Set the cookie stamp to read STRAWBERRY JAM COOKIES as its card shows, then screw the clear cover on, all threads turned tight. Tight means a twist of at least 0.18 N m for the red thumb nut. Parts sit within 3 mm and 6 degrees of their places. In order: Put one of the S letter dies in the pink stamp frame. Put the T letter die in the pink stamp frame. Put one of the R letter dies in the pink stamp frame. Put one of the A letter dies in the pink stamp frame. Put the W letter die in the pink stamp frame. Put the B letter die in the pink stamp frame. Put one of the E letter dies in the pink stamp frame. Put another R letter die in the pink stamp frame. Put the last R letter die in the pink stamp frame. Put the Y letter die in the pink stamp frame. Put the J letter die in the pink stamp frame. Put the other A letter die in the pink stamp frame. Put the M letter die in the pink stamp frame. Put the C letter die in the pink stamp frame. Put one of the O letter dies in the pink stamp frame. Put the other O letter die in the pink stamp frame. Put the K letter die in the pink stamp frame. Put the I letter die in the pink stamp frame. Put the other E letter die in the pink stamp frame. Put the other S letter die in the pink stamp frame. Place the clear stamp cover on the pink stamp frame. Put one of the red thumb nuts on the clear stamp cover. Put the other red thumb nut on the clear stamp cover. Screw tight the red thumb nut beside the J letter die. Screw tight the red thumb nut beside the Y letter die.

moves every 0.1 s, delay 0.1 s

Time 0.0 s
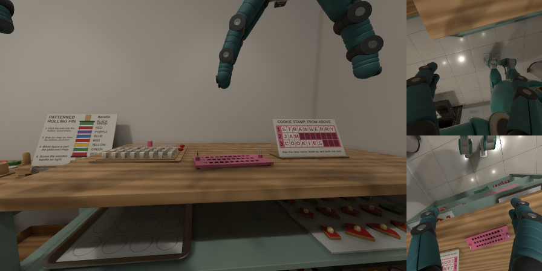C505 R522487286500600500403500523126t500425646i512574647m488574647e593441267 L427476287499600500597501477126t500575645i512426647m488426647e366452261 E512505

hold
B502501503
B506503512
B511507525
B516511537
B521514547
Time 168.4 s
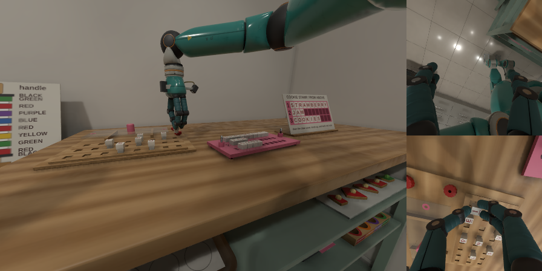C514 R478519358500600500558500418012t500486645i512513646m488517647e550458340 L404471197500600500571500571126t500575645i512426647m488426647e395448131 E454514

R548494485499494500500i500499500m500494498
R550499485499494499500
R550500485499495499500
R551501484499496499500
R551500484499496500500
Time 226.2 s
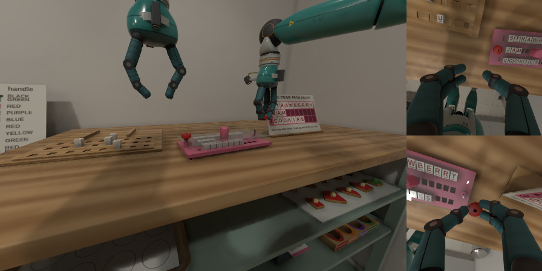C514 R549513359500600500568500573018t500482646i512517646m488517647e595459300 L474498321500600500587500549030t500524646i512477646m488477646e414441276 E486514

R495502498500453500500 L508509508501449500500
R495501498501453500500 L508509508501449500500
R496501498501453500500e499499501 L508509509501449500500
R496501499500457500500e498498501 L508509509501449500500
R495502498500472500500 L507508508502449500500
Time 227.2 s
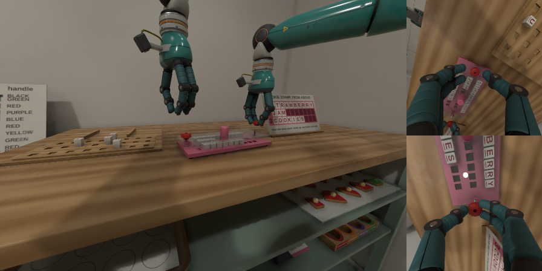C514 R543517357500600500468500595018t500481646i512516646m488517647e593461301 L481506328500600500431500572030t500524646i512477646m488477646e426440279 E486514

L504505504501449499500
L504504504501451499500e511491498
L503504503501462500500e512490498
R500500500 L504504504501475500500
L507511507500487500500
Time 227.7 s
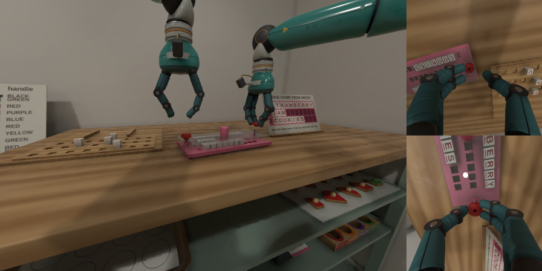C514 R543518357500600500468500595019t500481646i512517647m488517647e593462301 L483509331500600500401500489030t500524646i512477646m488477646e432437278 E486514

L509518510500496500500
L507520508
L504517504
L501510501
hold
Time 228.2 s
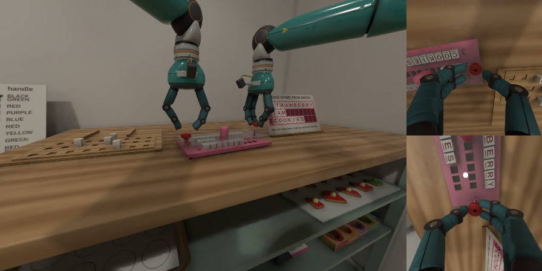C514 R543518357500600500468500595019t500481646i512517647m488517647e593462301 L487518334500600500402500482030t500524646i512477646m488477646e437442281 E486514

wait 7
R500500501
hold
hold
hold
R498501500 L499501500
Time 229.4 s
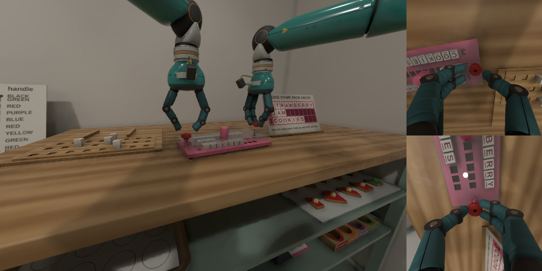C514 R543518357500600500468500595019t500481646i512517647m488517647e593462301 L487518334500600500402500482030t500524646i512477646m488477646e437442281 E486514

R497502500 L497501500
R497502500 L496502500
L497504500
L499505500
L500505500
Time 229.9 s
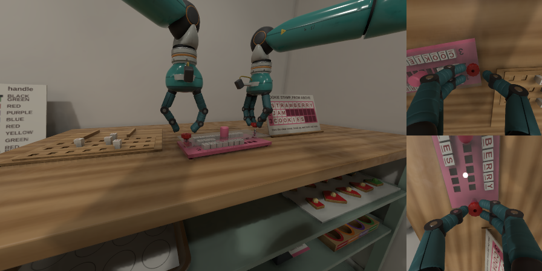C514 R542519357500600500468500595019t500481646i512517647m488517647e593462302 L485519334500600500402500482030t500524646i512477646m488477646e436443281 E486514

L501506500
L500506500
L500505500
L500505500
L500505500
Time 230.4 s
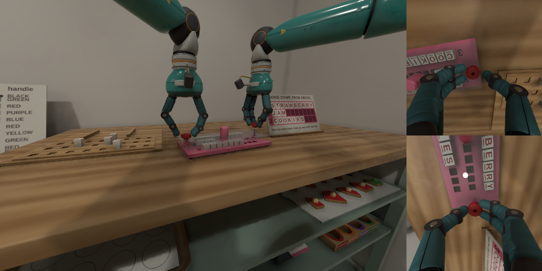C514 R542519357500600500468500595019t500481646i512517647m488517647e593462302 L485522334500600500402500482030t500524646i512477646m488477646e436444281 E486514

L500504500
L500504500
L500504500
L500503500
L500502500
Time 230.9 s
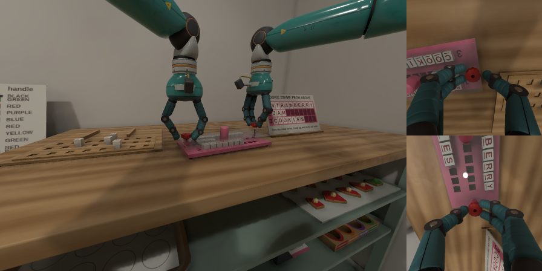C514 R542519357500600500468500595019t500481646i512517647m488517647e593462302 L485524334500600500402500482030t500524646i512477646m488477646e436445282 E486514

L500502500
hold
L500500500
hold
Li500499501
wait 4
R500501499
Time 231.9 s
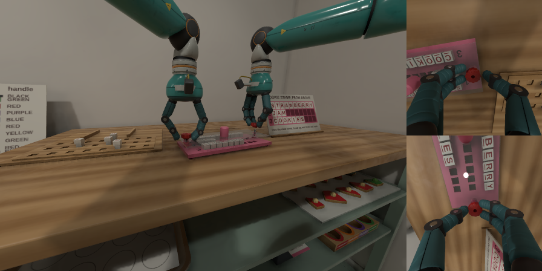C514 R542519357500600500468500595019t500481646i512517647m488517647e593462302 L485524334500600500402500482029t500524646i512477647m488477646e436445282 E486514

R500502499
R500503499
R500503500
R500504500
R500505500
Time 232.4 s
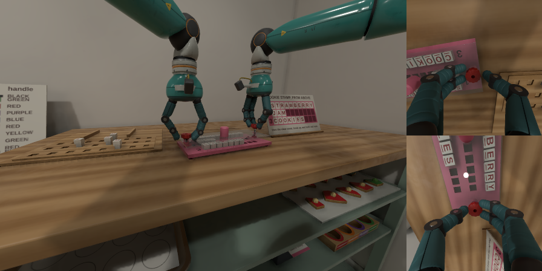C514 R542520356500600500468500595019t500481646i512517647m488517647e593462302 L485524334500600500402500482029t500524646i512477647m488477646e436445282 E486514

R500506500
R500505500
hold
hold
L500498500t500496500i500503500m500503500
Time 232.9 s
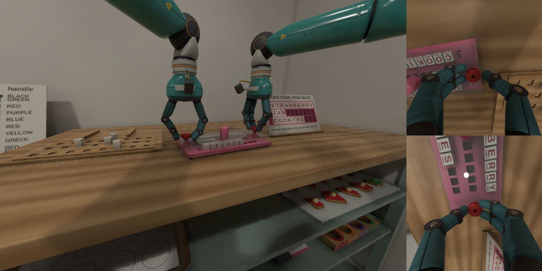C514 R542522356500600500468500595019t500481646i512517647m488517647e593463302 L485524334500600500402500482029t500524646i512477647m488477646e436445282 E486514

Rt500510496i500494498m500491497 L500496500499500500500t500495500i500505500m500504500
L500496500t500495500i500505500m500505500
R499500500500502500500m500490497 L500499500500502500500t500495500i500505500m500505500
R499500500500515500500i500493498 L500500500500515500500t500495500i500505500m500505500
R499500500500530500500 L500500500499530500500t500500499i500505500m500499500
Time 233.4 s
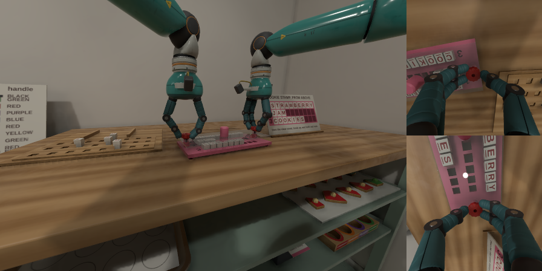C514 R542522356500600500472500596018t500482646i512517647m488517647e593463302 L485523334500600500401500486019t500519646i512483647m488482647e436445282 E486514

R499500501500544500500 L500500501499544500500t500498499i500501500m500501500
R499500501500554501500t500510496 L500500501499554500500t500493497i500504498m500505498
R499500501500559501500t500512496i500492497m500489496 L500500501499559501500t500487496i500506497m500509497
R499500501500560500500t500513495i500491497m500488496e499497500 L501500501499560500500t500485494i500509496m500510496
R499500501500560500500m500487495 L502500501499560500500m500511497
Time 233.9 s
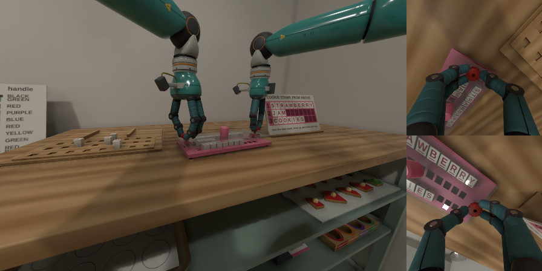C514 R542522357500600500560500580018t500482645i512516647m488517647e593463302 L485523334500600500429500570017t500517645i512484646m488483646e435449283 E486514

R499500501500559500500t500513495 L502500501499559500500i500509497
R500500501500560501500 L502500500499560500500t500487495
R500501501500560501500 L502500500499560500500
R500501501500560501500e499495500 L502500499499560500500
R500500500500559500500 L502500499499560500500
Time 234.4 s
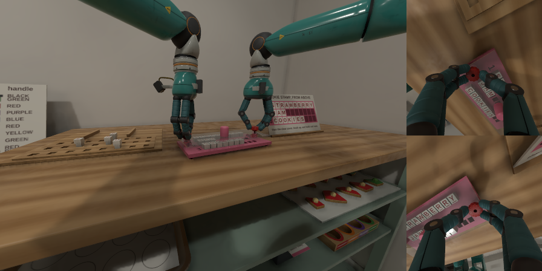C514 R542522357500600500598500481017t500482645i512516647m488517647e592463302 L486523335500600500532500595016t500517645i512484647m488483647e434453284 E486514

R500499500500559500500 L501500499499560500500
R500500500499560501500 L501500499499560500500
R500499500500560501500 L501500499499560500500
R501499500500560500500 L501500499499559500500e500503501
R501499499500560500500 L500500499499559500500
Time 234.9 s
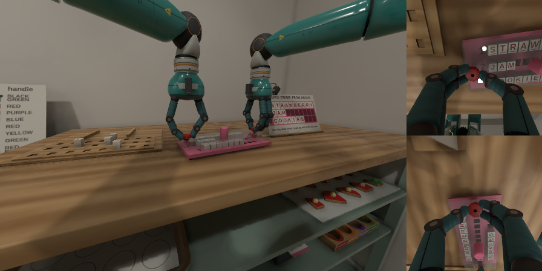C514 R542522358500600500526500403017t500482645i512516647m488517647e592462302 L486523334500600500599500512016t500516645i512484647m488482647e433457284 E486514

R500499499500559500500 L500500499499560500500
R500499499500559500500 L499500499499560500500
R500499499500560501500e501495499 L499501499499560500500i500510496m500512495
R500499499500560501500 L499501499499559500500
R500499499500560500500 L499500499499560501500
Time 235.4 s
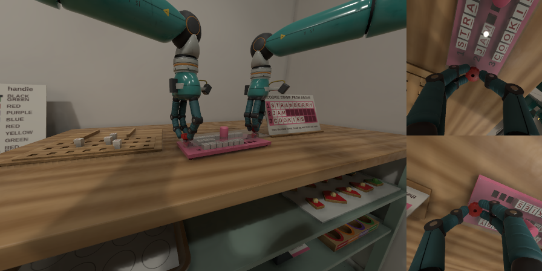C514 R543522357500600500424500435017t500482646i512516647m488517647e592460302 L486523334500600500554500416016t500516645i512484646m488483647e431459284 E486514

R500500499499560500500 L499500500498560501500
R500500499500558500500 L499500500498558500500
R500499499500550500500 L500500500499549500500e500500500
R500499499500539500500t500510497i500494498m500490497 L500500500499538500500t500491497i500507498m500508497
R500499500500522500500t500503499i500498499m500497499 L500500500500523500500t500497499i500502499m500503499
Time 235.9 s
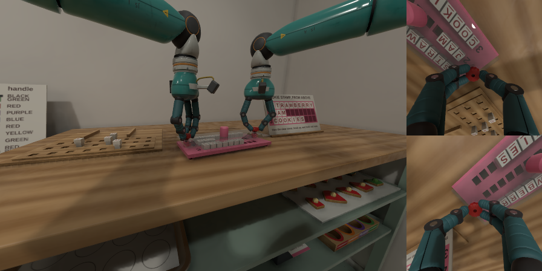C514 R542522357500600500403500523017t500482646i512515647m488517647e593459301 L486523334500600500464500407016t500517645i512485646m488483646e431460284 E486514

R501499501500508500500t500499500i500501500m500501500 Lt500501500i500499500m500499500
Rt500498500i500502500m500502500 L500499500t500502500i500498500m500498500
R501498500500497500500t500497500i500503500m500503500 L500499500500497500500t500503500i500497500m500497500
R500498500500484500500t500496500i500504500m500504500 L501498500500484500500t500504500i500496500m500496500
R500499501500469500500t500492499i500511499m500509499e499497500 L501498500500469500500t500509500i500490500m500490500
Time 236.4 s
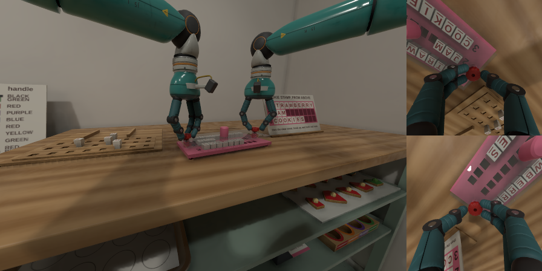C514 R543522357500600500407500538024t500479646i512519647m488520647e592459301 L486523334500600500450500413022t500520646i512482646m488480647e431460284 E486514

R500500501500455500500i500509500 L501499500501455500500m500493500
R500499501500445500500 L500500500501445500500t500506500
R500500501500441500500t500498500m500502500 L500501500501441500500
R499500501500440500500 L501500500501441500500
R499501500500440499500 L501500500502441500500
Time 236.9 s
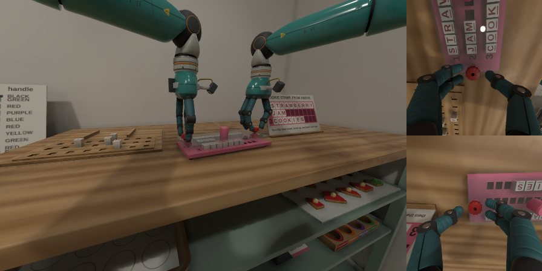C514 R543522357500600500409500458039t500471645i512528647m488528646e592460302 L486523334500600500529500404039t500529646i512473647m488472647e432459284 E486514

R499500500501441500500 L501499501502440500500e501494499
R499500500501441500500 L500499501501440500500
R499500501500441500500e499499500 L500500501501441500500
R499500500500440499500 L500500501502441500500
R499500500501440500500 L500500501502440500500e502493499
